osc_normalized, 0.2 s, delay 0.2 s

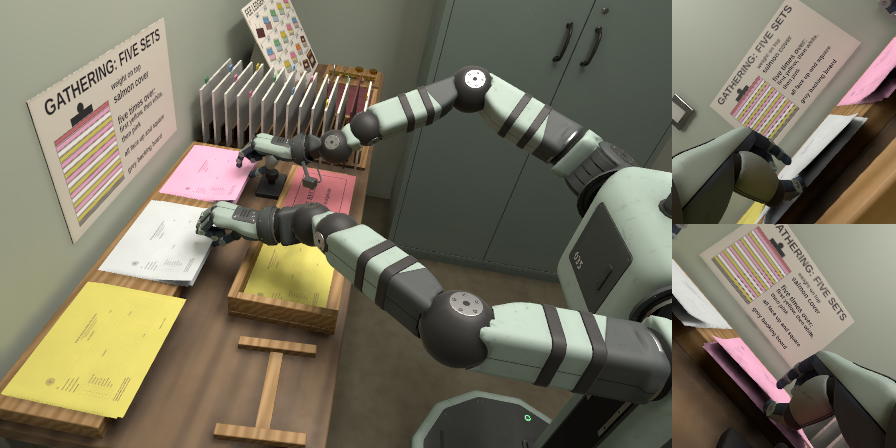R 765 -225 57, 60 0 -80, 80 0 60, 10, tips 13 24 104, 13 56 105, 5 37 62, -8 34 55. L 765 4 58, 61 0 -79, -79 0 -61, 11, tips 13 -23 104, 13 -56 105, 5 -37 62, -8 -34 55. Base. Camera 513 591 610, 4 -78 -63, -98 -14 11

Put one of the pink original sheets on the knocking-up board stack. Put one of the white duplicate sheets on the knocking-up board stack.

[-0.012, -0.002, -0.010, 0.001, -0.076, -0.001, 0.99, 0.000, 0.024, 0.001, 0.000, -0.027, 0.001, 0.000, 0.000, 0.000, 0.000, 0.000, 0.000, -0.011, -0.001, -0.007, -0.008, -0.064, 0.001, 0.93, 0.001, -0.014, 0.000, 0.001, 0.020, 0.001, 0.000, 0.000, 0.000, 0.000, 0.000, 0.000, 0.000, 0.000, 0.000]
